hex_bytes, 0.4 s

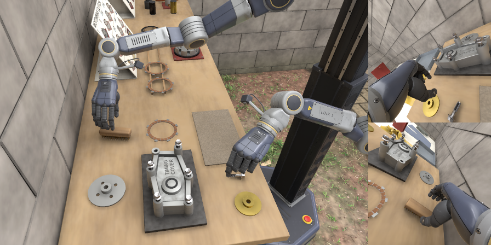R -236 637 693, 0 99 -15, -4 -15 -99, 62, tips 15 9 125, 20 86 125, 4 85 125, -12 86 122, -28 88 109. L 146 622 471, -27 93 -23, 65 36 68, 18, tips 15 -24 125, 15 -70 126, 6 -43 74, -10 -40 66, -21 -39 59. Base. Camera 718, 1 68 73, 100 -1 0

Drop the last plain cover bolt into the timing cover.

8047FD8018008008005A480080080080080080080080080080080080080080080083B96A82C6E28FE49ED00800800800800800800800800800800800800800800800800800800
